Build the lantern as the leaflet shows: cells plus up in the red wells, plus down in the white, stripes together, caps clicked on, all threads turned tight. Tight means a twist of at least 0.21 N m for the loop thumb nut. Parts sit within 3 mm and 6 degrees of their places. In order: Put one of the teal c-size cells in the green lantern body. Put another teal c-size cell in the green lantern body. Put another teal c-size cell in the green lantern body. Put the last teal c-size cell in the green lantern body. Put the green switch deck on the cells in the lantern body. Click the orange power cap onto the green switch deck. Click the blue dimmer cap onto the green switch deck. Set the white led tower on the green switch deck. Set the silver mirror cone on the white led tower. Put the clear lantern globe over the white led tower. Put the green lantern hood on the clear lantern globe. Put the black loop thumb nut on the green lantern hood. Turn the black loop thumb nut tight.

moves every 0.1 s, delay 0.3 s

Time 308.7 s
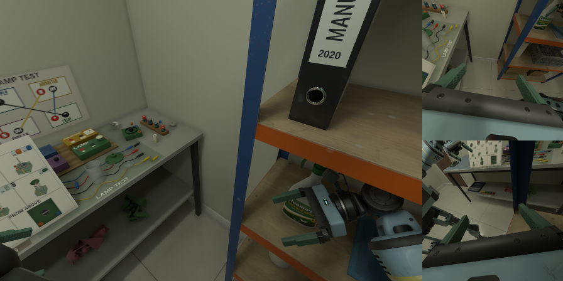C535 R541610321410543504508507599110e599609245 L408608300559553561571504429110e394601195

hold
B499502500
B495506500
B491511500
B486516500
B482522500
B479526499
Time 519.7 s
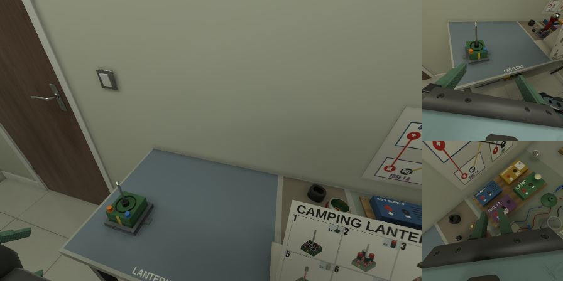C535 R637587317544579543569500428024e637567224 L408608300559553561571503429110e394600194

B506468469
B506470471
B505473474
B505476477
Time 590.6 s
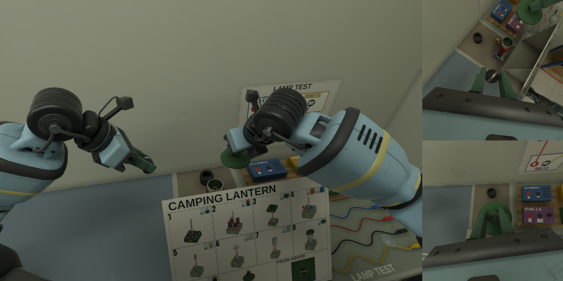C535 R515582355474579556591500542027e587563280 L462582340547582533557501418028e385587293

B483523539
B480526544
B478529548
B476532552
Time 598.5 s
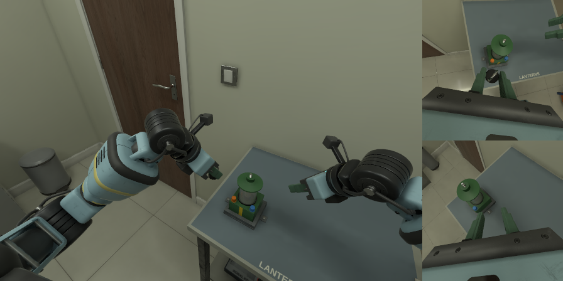C535 R562603341474578557591500541038e623575249 L506598349546582533557501418028e422596308

R551486482501500501500 L514504503
R546487484501500501500
R536490489501500500500
R523494493
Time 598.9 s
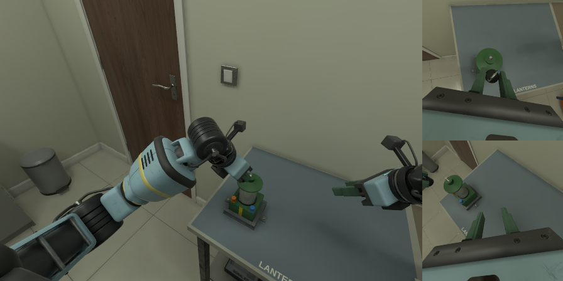C535 R586596334473576560591500541038e634569232 L525604352547582533557500418028e437597310

R511498497
R504499499
hold
hold
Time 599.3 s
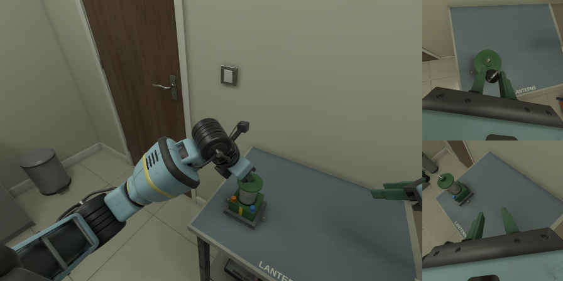C535 R602592328473575561591500541038e638565222 L526604353547582533557500418028e438597310

L509501511
L517503521
L517506520e518496502
L512508514
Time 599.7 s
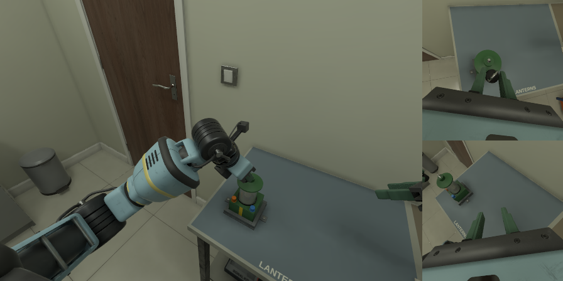C535 R603592328473575561591500541038e638565221 L526604353547582533557500418028e438597310

L506508507
L502507502
L500508500500500499500
L500507500
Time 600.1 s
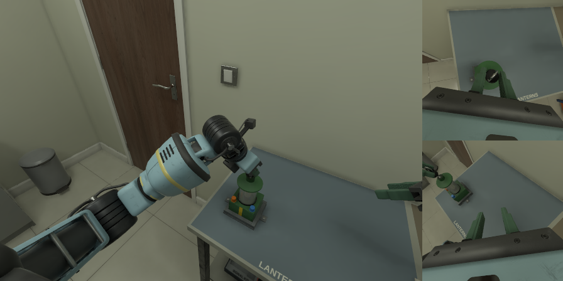C535 R603592328473575560591500541038e638565221 L532607360547582532557500418028e444595311

L500504500
hold
hold
L500503500500500500514
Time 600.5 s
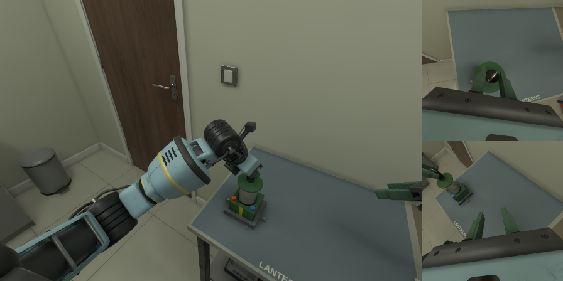C535 R603592328473575561591500541038e638565221 L533609361548581533557500418028e444596310

L500502500
hold
L500499500499499501500
L500501499495496505500
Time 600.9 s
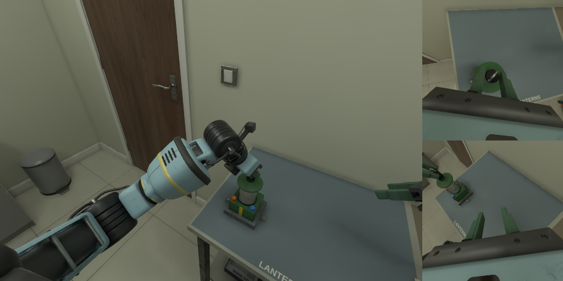C535 R603592328473575560591500541038e638565222 L533610361548581533557500418038e444596310

R500500500 L499503499490493510500
L499504500486490515500
L499504499482487518500e535469511
L499503497481485520500e537461511
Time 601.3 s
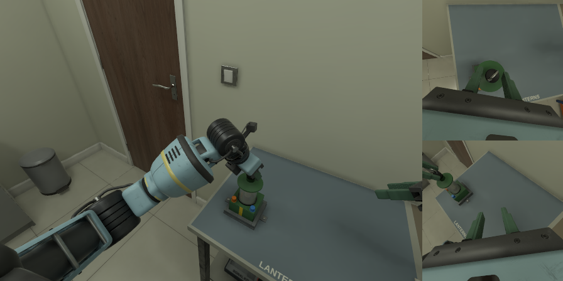C535 R603592328473575561591500541038e639565222 L533610361542585530560499420042e446595311

L498502497482486519500e535457508
L498500498486489515500
L498500499491493510500
L499501499495497505500
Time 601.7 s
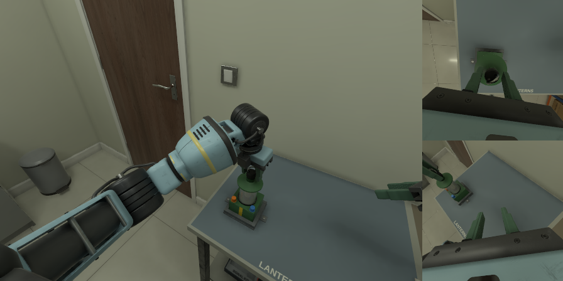C535 R603592328473575560591500541038e638565221 L532612360513599511576498435042e460582315

hold
L500500500
hold
hold
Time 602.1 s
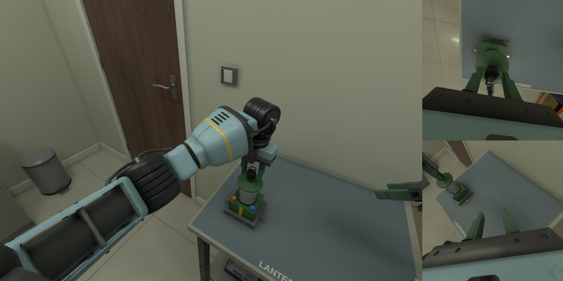C535 R603592328473575560591500541038e638565222 L531612360499600499582500442042e471571316

hold
L500500500500477500497
L499500500500455501500
L500500500500448501500
L501500500500447500500
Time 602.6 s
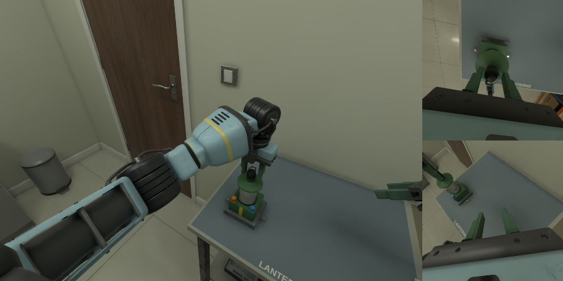C535 R603592328473575560591500541038e638565222 L531612360500600500584500446042e471571316

L500500500500447500500
L499501500500450501500
L500501500500469501500
L500500500500493500480
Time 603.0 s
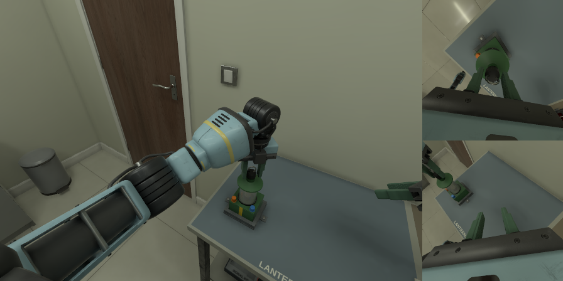C535 R603592328473575560591500541038e638565222 L532612360500600500598500522039e472573315

L500499500500521500500e494494505
L500500500500542500500
L500500500500552500500
L500500500500554499500
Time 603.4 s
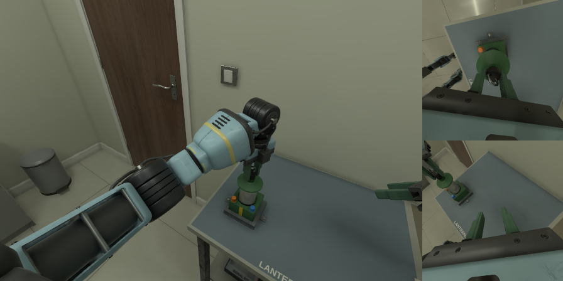C535 R603592328473575560591500541038e638565222 L531612360500600500586500551029e473574314

L500500500500553499500
L501500500500553499500
L501500500500554499500
L501500500500554498500
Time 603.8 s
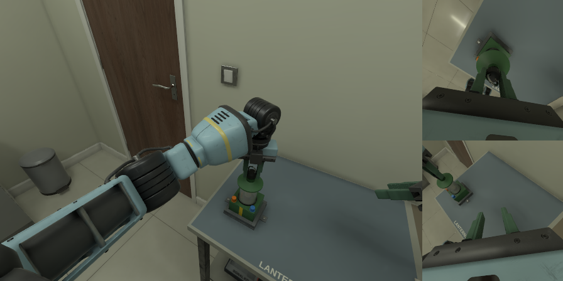C535 R603592328473575561591500541038e638565221 L531612360499600500597501476028e470571316

L501500500499553498500
L501500499499553499500
L502500499499554499500e499498501
L502500499499554499500
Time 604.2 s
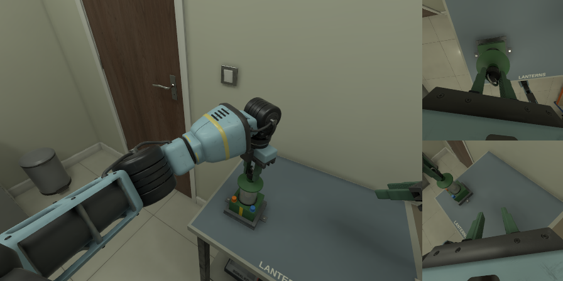C535 R603592328473575560591500541038e639565221 L531612360499600500550501413028e469568317

L502500499499553499500
L501500499498553499500
L501500499498554499500
L501500498498553499500
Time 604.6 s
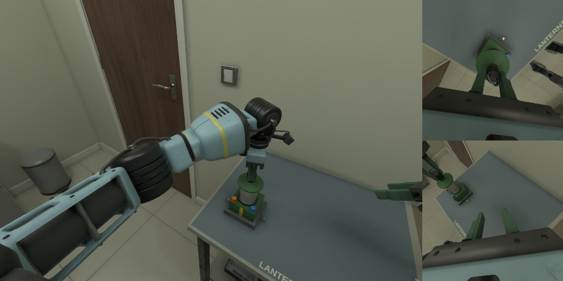C535 R603592328473575560591500541038e639565221 L531612360499600501471501404028e468566318

L501500498499553500500
L500500498499554500500e501499499
L500500499499554500500
L500500499499553500500
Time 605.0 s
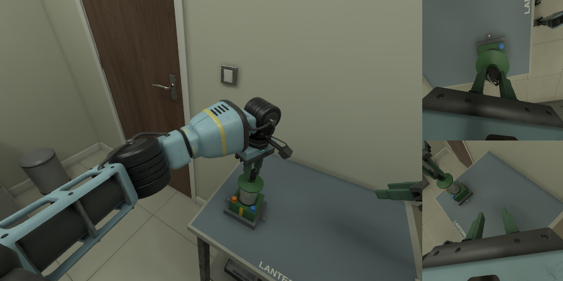C535 R603591328473575560591500541038e638565221 L531612360499600501411500455028e467564319

L500500499499553500500
L500500499499550500500
L500500499499531500500
hold
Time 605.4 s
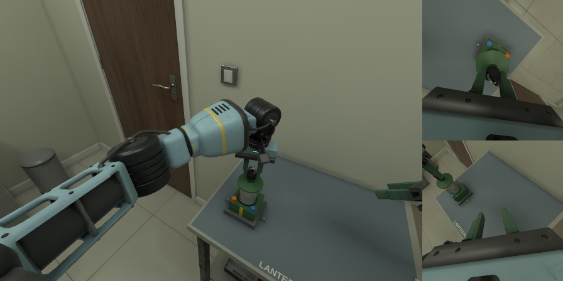C535 R603592328473575560591500541038e638565221 L531612360499600500406499534028e467563319

hold
L500500498500500500500
hold
hold
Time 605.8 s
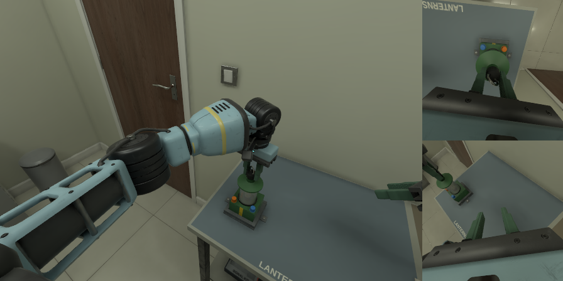C535 R603592328473575560591500541038e638565221 L531612361499600500425499566028e467562319

L500500499499499500512
L500500499499495500500
L500500499499477500500
L499500500500457500500
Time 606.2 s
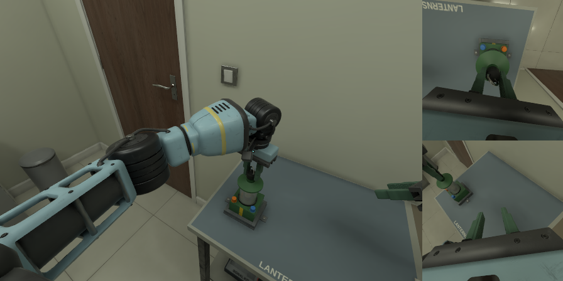C535 R603592328473575560591500541038e638565221 L531612360499600501425499566028e467562320

L499500500500448501500
L499500501500447501500
L500500501500447500500e502507498
L500500500500446500500
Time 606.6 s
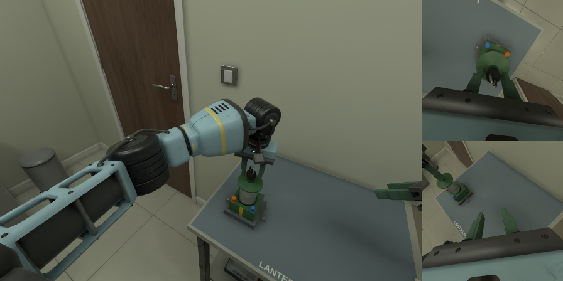C535 R603592328473575560591500541038e638565222 L531612360500600500404500528040e466562320

L500500499500446501500
L500500500500447501500
L501500500500447500500
L500500500500447500500
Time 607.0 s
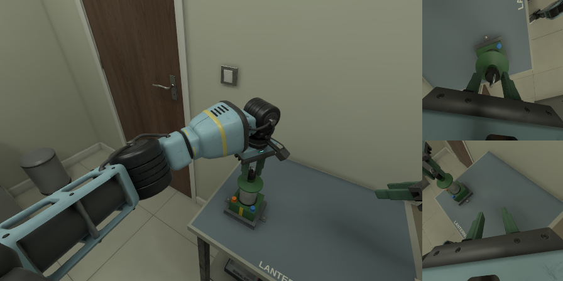C535 R603592328473575560591500541038e638565222 L531612360500600500414499449040e467564319

L500500500500447501500
L500501500500447501500e502507498
L500500500500447501500
L500500500500446500500
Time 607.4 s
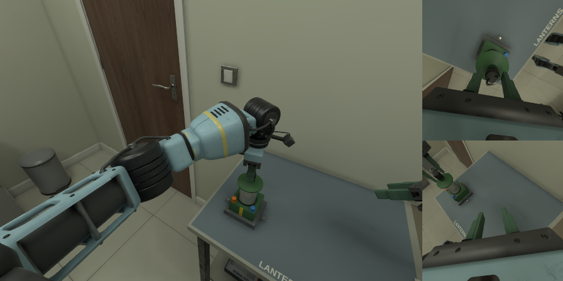C535 R603592328473575560591500541038e638565222 L531612360500600499477499403040e468566318

L500499500501447500500
L499501500500447501500
L500500500500446501500e505506496
L500500500500447501500
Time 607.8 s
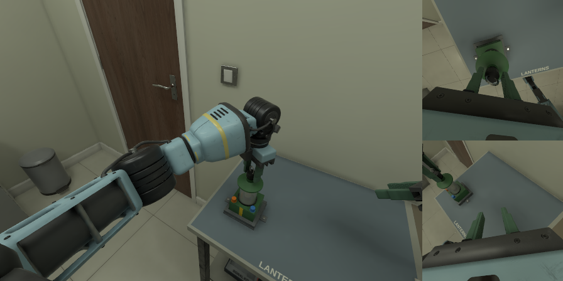C535 R603591328473575561591500541038e638565221 L531612360500600500555500416040e468568318

L500501500500447501500
L500501500500447500500
L500500500500447500500
L500500500500447501500
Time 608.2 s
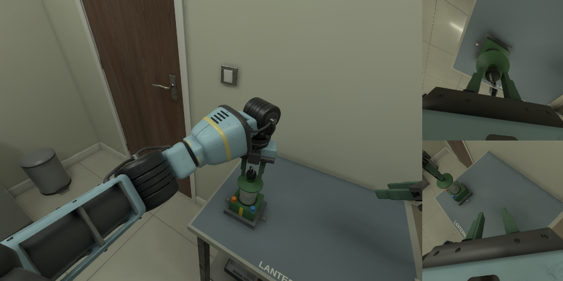C535 R603592328473575561591500541038e638565222 L531612360499600500598500482040e470570316

L500500500500446501500e507506495
L500500500500447501500
L500500500500447501500
L500501500500447501500
